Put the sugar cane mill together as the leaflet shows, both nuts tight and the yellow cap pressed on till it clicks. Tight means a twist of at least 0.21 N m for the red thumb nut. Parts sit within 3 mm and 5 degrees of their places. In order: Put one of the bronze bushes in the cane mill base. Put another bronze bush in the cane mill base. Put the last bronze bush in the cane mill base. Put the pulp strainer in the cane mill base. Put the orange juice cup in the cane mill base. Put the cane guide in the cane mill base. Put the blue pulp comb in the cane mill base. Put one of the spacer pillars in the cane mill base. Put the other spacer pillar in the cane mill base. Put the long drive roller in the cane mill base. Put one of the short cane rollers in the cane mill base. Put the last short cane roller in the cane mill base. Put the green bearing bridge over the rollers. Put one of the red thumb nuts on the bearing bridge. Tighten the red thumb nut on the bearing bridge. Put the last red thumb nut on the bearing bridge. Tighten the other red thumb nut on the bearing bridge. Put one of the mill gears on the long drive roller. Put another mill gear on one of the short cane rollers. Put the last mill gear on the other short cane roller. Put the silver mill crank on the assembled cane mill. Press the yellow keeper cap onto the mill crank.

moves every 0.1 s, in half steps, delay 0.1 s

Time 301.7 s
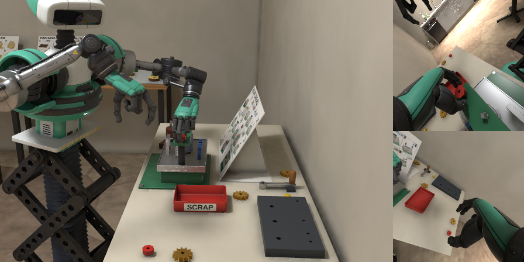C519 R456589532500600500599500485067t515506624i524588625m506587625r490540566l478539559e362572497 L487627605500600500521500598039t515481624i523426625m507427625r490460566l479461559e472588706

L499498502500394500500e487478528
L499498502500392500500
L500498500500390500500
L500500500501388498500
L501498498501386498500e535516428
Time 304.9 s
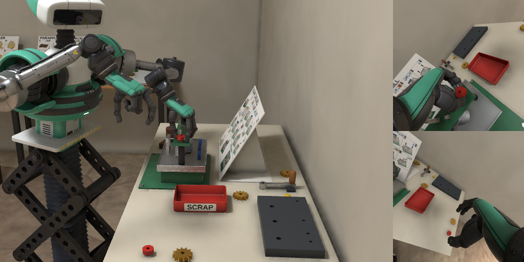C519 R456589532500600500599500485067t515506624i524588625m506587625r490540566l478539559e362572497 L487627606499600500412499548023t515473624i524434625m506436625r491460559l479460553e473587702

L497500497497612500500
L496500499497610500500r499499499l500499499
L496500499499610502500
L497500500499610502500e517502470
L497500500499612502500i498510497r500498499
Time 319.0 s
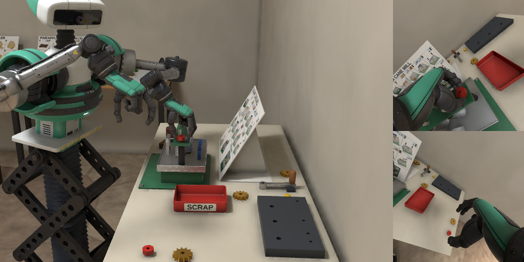C519 R456589532500600500599500485067t515506624i524588625m506587625r490540566l478539559e362572497 L487627606500600500401500514023t514474624i524436626m506438625r491460559l479461554e477585693

L498500499499612502500t503482496l500499498
L496500499499614502500e466484570
L496500499499610502500r499499499
L496500499499606502500
L496500499499604502500t502483495r499499499l500499499
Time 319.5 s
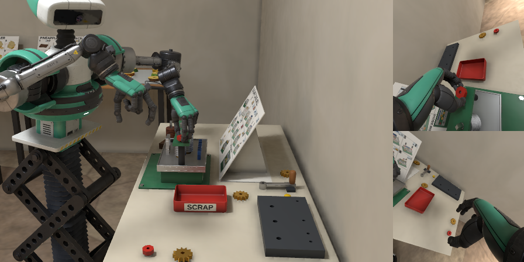C519 R456589532500600500599500485067t515506624i524588625m506587625r490540566l478539559e362572497 L487627605500600501449499586022t514474624i524436626m506438625r491459557l479460552e470581711

L494500501499606502500
L494500501499610502500
L494500501499612502500r500498499l500499499
L496500502499614502500e532512426
L496500502500616503500
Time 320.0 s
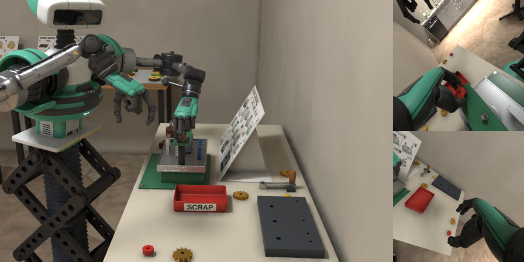C519 R456589532500600500599500485067t515506624i524588625m506587625r490540566l478539559e362572497 L487627605501600501537499593023t514474624i524436626m506437625r490458556l478459551e473583705

L496500502502616501500
L497500503500614500500e527498401
L497500503500614500500
L499498504500604500500t504482495i499511497
L499498504500566500500
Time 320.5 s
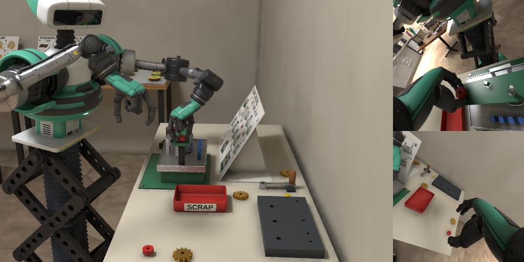C519 R456589532500600500599500485067t515506624i524588625m506587625r490540566l478539559e362572497 L486627605500600500598500520023t513474624i524436626m506438625r490457555l478458550e480584682

L500498503501526498500
hold
hold
hold
Lt502492499i499505499m500504499
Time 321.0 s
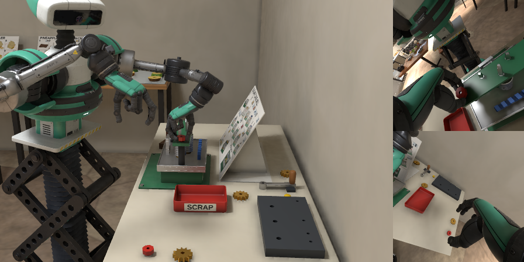C519 R456589532500600500599500485067t515506624i524588625m506587625r490540566l478539559e362572497 L486627605500600500600500491023t514475624i524437626m506438625r490457555l478458550e480584675

L500500503500500500500t500501500i500499500m500499500
hold
L500500503t500501500i500498500m500498500
Lt500502500i500498500m500498500
Lt501503500i500497500m500497500
Lt501507499i500491499m500489499r500501502l500501501
Lt501504500i500492499m500489499r500502506l501502505
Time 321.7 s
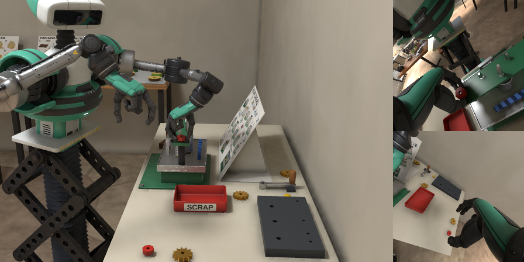C519 R456589532500600500599500485067t515506624i524588625m506587625r490540566l478539559e362572497 L486627605500600500600500491029t514478625i524433626m506435626r490457555l478458550e480584675

Lt501501500i499495500m500493500r500502505l500502504
Lm500499500r500502507l501502506
Lt500498500
Lm500501500r500501505l501500504
L500500500500472500500t500499500r500500502l500500502e499496523
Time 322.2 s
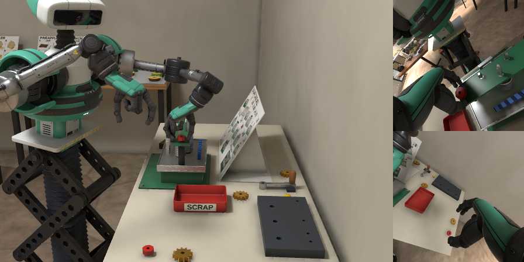C519 R456589532500600500599500485067t515506624i524588625m506587625r490540566l478539559e362572497 L486627605500600500600500491040t515481624i523426626m506426625r490460563l478461557e480584675

L500500500500430500500l500500502
L500498500500398500500
L500498500500386500500r500500501
L500498500500384500500e473498602
L500500500498384499500
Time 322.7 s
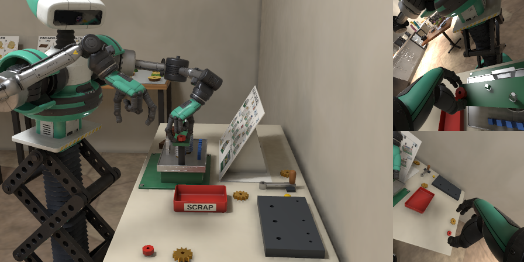C519 R456589532500600500599500485067t515506624i524588625m506587625r490540566l478539559e362572497 L486627605500600501588499547039t515480624i523426626m506426625r490460566l478461560e478585689

L500498500498384499500
L500500500497386500500
L502498501497388500500e471478561
L502498501498392499500
L501498498498394499500e488496521
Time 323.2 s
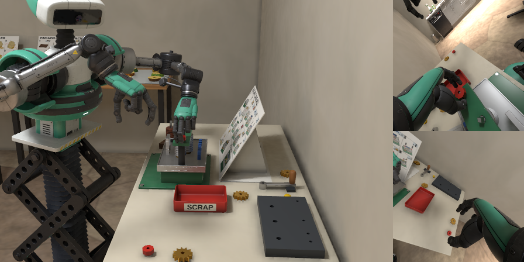C519 R456589532500600500599500485067t515506624i524588625m506587625r490540566l478539559e362572497 L486628605499600502510498599039t515480624i523426626m506426625r490460566l478461560e471582709

L500498497498392499500
L501498498498390499500
L502498501500388497500
L502498501501386498500
L502498501501384498500e539512408
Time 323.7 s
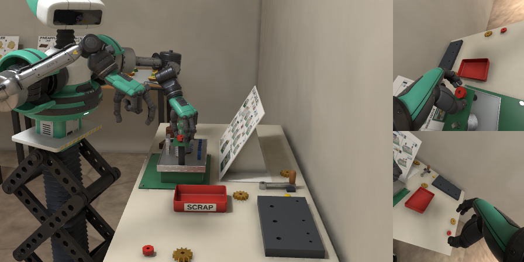C519 R456589532500600500599500485067t515506624i524588625m506587625r490540566l478539559e362572497 L487627605499600500427499568039t515480624i523426626m506426625r490460566l478461560e472583708

L502498501501400498500
L500498500503442497500
L500498500503478497500
hold
hold
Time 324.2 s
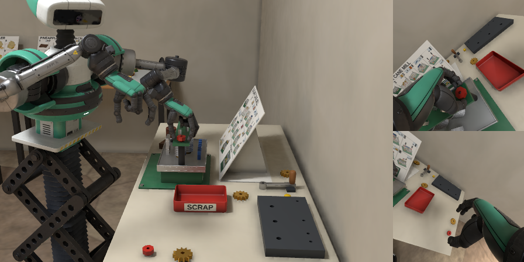C519 R456589532500600500599500485067t515506624i524588625m506587625r490540566l478539559e362572497 L487627605500600499400500509039t515480624i523426626m506426625r490460566l478461560e477585692

Lt500499500i500504499m500501500
Lt500495500i500507499m500505500
hold
Li500504500m500505500
Lt500501500i500504500m500505500
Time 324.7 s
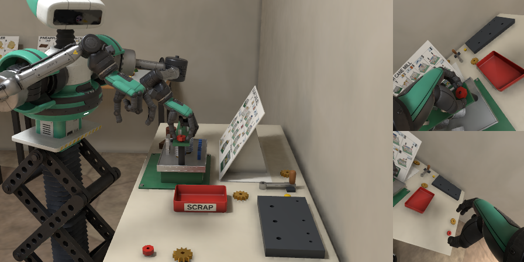C519 R456589532500600500599500485067t515506624i524588625m506587625r490540566l478539559e362572497 L487627605500600500400500509031t515477624i523432625m506430625r490460566l478461560e477585692

Li500504500m500505500
Li500504500m500505500
Li500499500m500505500
Lm500505500
Lt500498500i500501500m500501500
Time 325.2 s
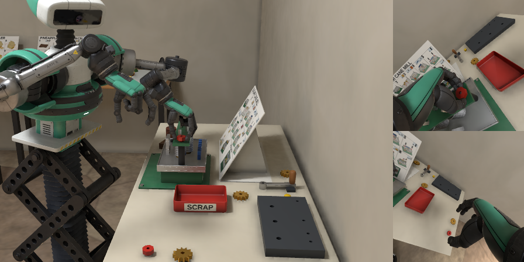C519 R456589532500600500599500485067t515506624i524588625m506587625r490540566l478539559e362572497 L487627605500600500400500509027t515478624i524435625m506437625r490460566l478461560e477585692

Lt501492498i500505499m500502498r500500498l500500499
Lt501491498m500503498r500500497l501500497
Lt501491498i499505499m500504498
Lt501491498m500505498r500500497l501499497
Lt501489498i499506498r500500497l501499497
hold
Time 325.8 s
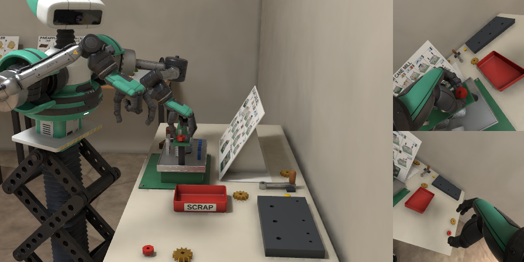C519 R456589532500600500599500485067t515506624i524588625m506587625r490540566l478539559e362572497 L487627606500600500400500509024t515475624i524436625m506437625r490460563l479461557e477585692

L500500500500504500500t501488498i499507498m500506498r500500497l500500498
L498500499499536502500r500500497l500500498
L498500499500576503500l500500498e477484572
L498500499499606502500t501487497i499507498r500499497l500499498
L497500497499614502500t501486497i499508498m499507498l500499498
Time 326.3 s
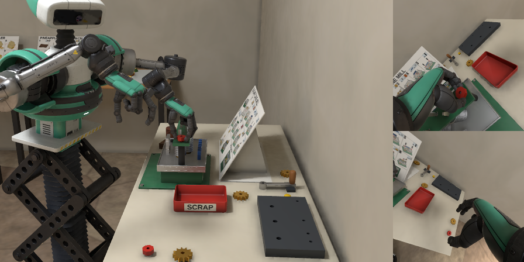C519 R456589532500600500599500485067t515506624i524588625m506587625r490540566l478539559e362572497 L487627605499600500405499532023t515475624i523436625m506438625r490460559l479460553e476584699

L497500497497612500500t501484496i499509497m499508497
L497500497499608502500i499510497r499499499l500499499
L496500499499604502500e492490516
L496500499499604502500r500498499
L496500499497606500500
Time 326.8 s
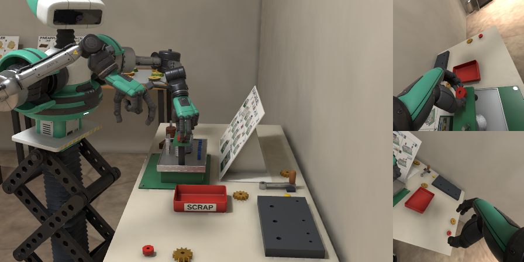C519 R456589532500600500599500485067t515506624i524588625m506587625r490540566l478539559e362572497 L487627605499600501470499595023t514475624i524436625m506438625r490459557l478459551e470581711

L496500499499610502500
L494500501499614502500
L494500501499616502500e533512421
L496500502499616502500
L496500502500614500500
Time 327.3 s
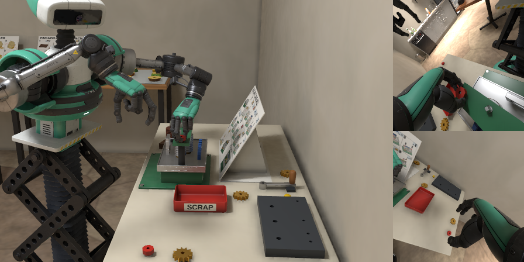C519 R456589532500600500599500485067t515506624i524588625m506587625r490540566l478539559e362572497 L486627605500600501560500580023t514475624i524436625m506438625r490457556l478458551e475584700

L497500503500614500500
L497500503501614498500e519488402
L497500503501594498500
L499498502501554498500
Lt503483496m500506498
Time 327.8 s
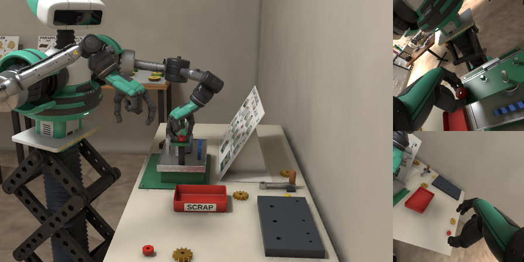C519 R456589532500600500599500485067t515506624i524588625m506587625r490540566l478539559e362572497 L486627605500600500600500499023t514475624i524437625m506439625r490457556l478458551e480583677

L500500503
hold
Lt502486497i499507498m500505498
Lt501495499i500503499m500502499
Lt500501500i500499500m500499500
Lt500501500i500499500m500499500
Lt500502500i500498500m500498500
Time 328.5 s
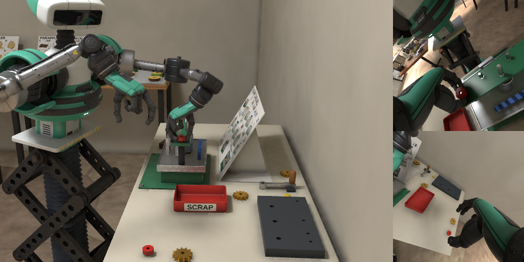C519 R456589532500600500599500485067t515506624i524588625m506587625r490540566l478539559e362572497 L486627605500600500600500491026t515477624i524435625m506437625r490457556l478458551e480583675

Lt500502500i500498500m500498500
Lt500505500i500494500m500493500r500500501l500500501
Li500493500m500489500r500500503l501502503
Lt500502500i500494500r500501503l501502505
Lt501499500m501495500r500502507l500501503
Lm501500500r499501504l500501502
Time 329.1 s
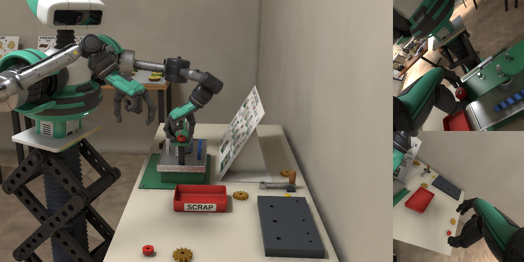C519 R456589532500600500599500485067t515506624i524588625m506587625r490540566l478539559e362572497 L486628605500600500600500491040t514482624i524428625m506426625r490458559l479460555e480583675

Lr499500504l500500502
L500498500500496500500r500500502
L498500499500462500500r500500502l500500502
L498500499500420500500l500500502e492506566
L500500500500392500500r500500501
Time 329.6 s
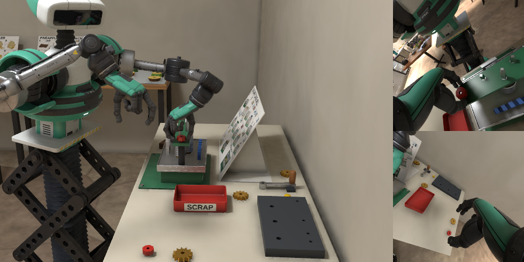C519 R456589532500600500599500485067t515506624i524588625m506587625r490540566l478539559e362572497 L486628605501600501600499507038t515480624i524427625m507427625r490459564l478461557e480584677

L502498501500384500500r500501501
L502500501499384502500l501500501e473498599
L501498498497384500500r500501501
L501498498498384499500
L500500500498386499500
